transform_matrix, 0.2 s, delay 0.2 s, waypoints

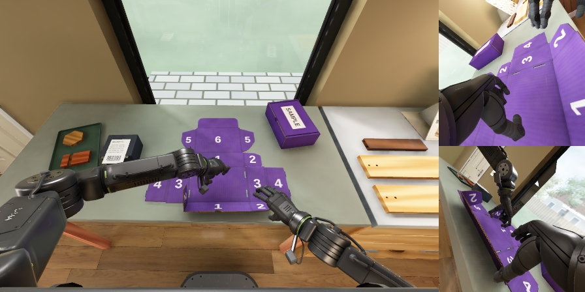R 343 -140 935, 38 27 -88, 72 51 47, 74, tips 12 -4 105, 17 83 105, 3 83 105, -10 84 102, -23 83 88. L 458 7 898, 0 0 -100, -58 81 0, 29, tips 13 -11 90, 13 -67 91, 6 -37 62, -8 -33 55, -18 -33 50. Base. Head 0 52. Camera 127 -1 1519, 61 0 -79, 0 -100 0
right matrix: -0.582 0.717 0.384 0.343 0.813 0.513 0.275 -0.140 0.000 0.472 -0.881 0.935; gripper: 0.074; thumb: 0.012 -0.004 0.105; index: 0.017 0.083 0.105; middle: 0.003 0.083 0.105; ring: -0.010 0.084 0.102; little: -0.023 0.083 0.088
left matrix: -0.814 -0.581 0.001 0.458 -0.581 0.814 0.000 0.007 -0.001 0.000 -1.000 0.898; gripper: 0.029; thumb: 0.013 -0.011 0.090; index: 0.013 -0.067 0.091; middle: 0.006 -0.037 0.062; ring: -0.008 -0.033 0.055; little: -0.018 -0.033 0.050
base: 0.000 0.000 0.000
head: 0.001 0.908

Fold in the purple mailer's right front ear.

right matrix: -0.584 0.716 0.382 0.343 0.812 0.515 0.276 -0.138 0.001 0.472 -0.882 0.935; index: 0.017 0.083 0.106; middle: 0.003 0.083 0.106; ring: -0.010 0.083 0.102; little: -0.023 0.083 0.089
left matrix: -0.814 -0.581 0.001 0.458 -0.581 0.814 0.001 0.008 -0.001 0.000 -1.000 0.898; gripper: 0.028
base: 0.000 0.000 -0.001
